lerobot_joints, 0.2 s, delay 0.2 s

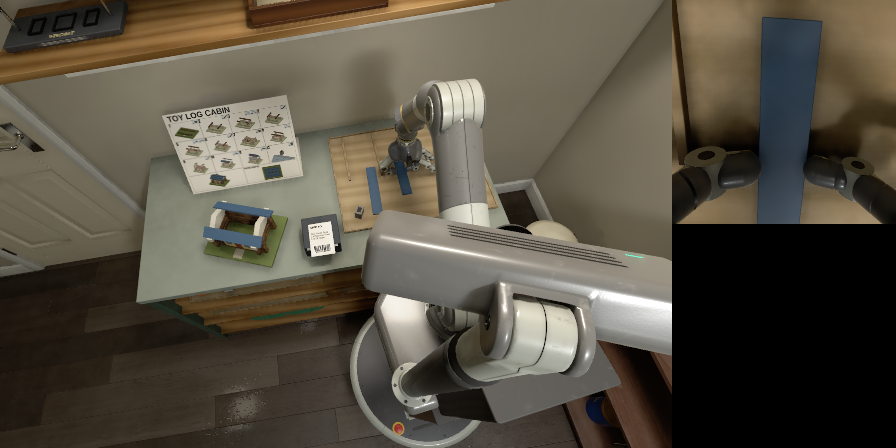R joints 10 50 1 95 -12 41 78, 631 -98 12, 0 0 -100, -12 -99 0, 30, tips 0 -29 157, 30 122 160, 0 24 159, -30 121 160. Torso joints 783. Base. Camera -70 266 1137, 45 -6 -89, -27 -96 -7
{"j1.pos": 10.5, "j2.pos": 49.8, "j3.pos": 1.1, "j4.pos": 95.2, "j5.pos": -12.2, "j6.pos": 40.7, "j7.pos": 78.2, "grip.pos": 19, "thumb_x.pos": 0.0, "thumb_y.pos": -28.7, "thumb_z.pos": 157.4, "index_x.pos": 30.3, "index_y.pos": 121.8, "index_z.pos": 159.6, "middle_x.pos": 0.0, "middle_y.pos": 24.1, "middle_z.pos": 158.9, "ring_x.pos": -30.3, "ring_y.pos": 121.0, "ring_z.pos": 159.9, "t1.pos": 783.4, "forward.pos": 0.0, "left.pos": 0.0, "turn_left.pos": 0.0}

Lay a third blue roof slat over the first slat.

{"j1.pos": 10.4, "j2.pos": 49.3, "j3.pos": 1.1, "j4.pos": 95.3, "j5.pos": -12.2, "j6.pos": 41.1, "j7.pos": 78.0, "grip.pos": 9, "thumb_x.pos": 0.0, "thumb_y.pos": -25.0, "thumb_z.pos": 156.1, "index_x.pos": 30.3, "index_y.pos": 116.6, "index_z.pos": 163.2, "middle_x.pos": 0.0, "middle_y.pos": 18.7, "middle_z.pos": 157.8, "ring_x.pos": -30.3, "ring_y.pos": 115.8, "ring_z.pos": 163.7, "t1.pos": 783.4, "forward.pos": 0.0, "left.pos": 0.0, "turn_left.pos": 0.0}
